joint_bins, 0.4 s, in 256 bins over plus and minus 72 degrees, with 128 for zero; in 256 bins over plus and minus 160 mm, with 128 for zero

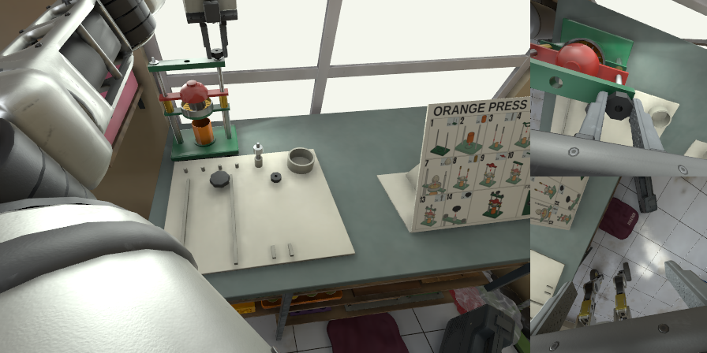R joints 124 33 -109 73 -63 99 -143, 505 -211 407, 0 0 -100, 0 -100 0, 110. L joints 96 52 -80 31 79 -101 -147, 503 568 291, 0 0 -100, 82 -57 0, 29. Torso joints 469. Base. Head 41 48. Camera 99 52 541, 50 44 -74, 66 -75 0

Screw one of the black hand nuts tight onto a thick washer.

128 128 128 128 128 128 128 255 127 128 131 128 125 127 167 101 128 128 128 128 128 128
